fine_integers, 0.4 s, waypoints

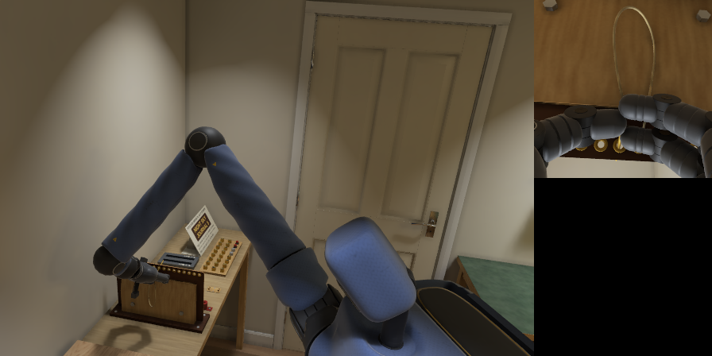R 475 -832 204, -32 -69 -65, 91 -42 0, 0, tips 0 -9 158, 15 6 159, -15 9 161. Base. Camera 442 475 1073, -26 -91 -33, -97 25 7
47487,-83218,20442,21128,13555,-9664,0,0,-890,15776,1517,589,15899,-1517,872,16075,0,0,0

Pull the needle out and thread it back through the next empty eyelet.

46580,-85195,22071,20485,13106,-10365,0,0,-765,15701,1517,489,15899,-1517,566,15874,-3,1,3
